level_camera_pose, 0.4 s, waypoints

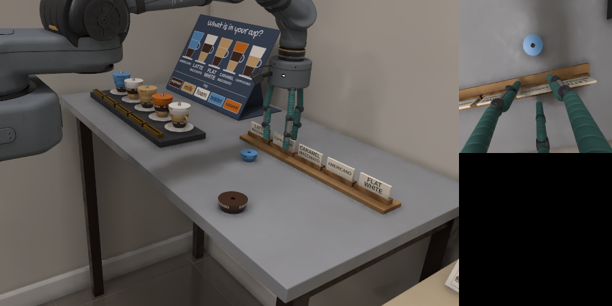R 154 398 1043, -1 100 0, -92 0 40, 67. Base. Camera 444, 2 39 92, 100 -5 0
R538599511499600500408500540067 B500500500

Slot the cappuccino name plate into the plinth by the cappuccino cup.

R538601511500600501408500540040 B500501500
